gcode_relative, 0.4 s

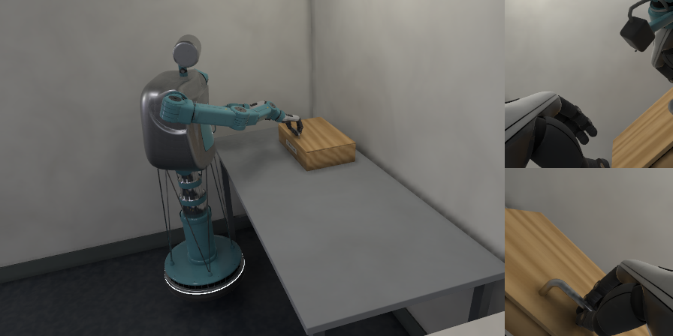R 563 212 128, 25 9 -96, 90 34 26, 0, tips 15 43 124, 20 52 125, 4 48 124. L 421 355 186, 68 25 -69, -65 -24 -72, 32, tips 15 -23 124, 21 -71 125, 4 -71 125. Base. Camera 608 -1866 963, -13 89 -44, 99 10 -8

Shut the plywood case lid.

T1 G91 G1 X-0.1 Y0.4 Z-2.8
T2 G91 G1 X0.0 Y0.0 Z0.0 A0.0 B0.0 C0.0 S31.8
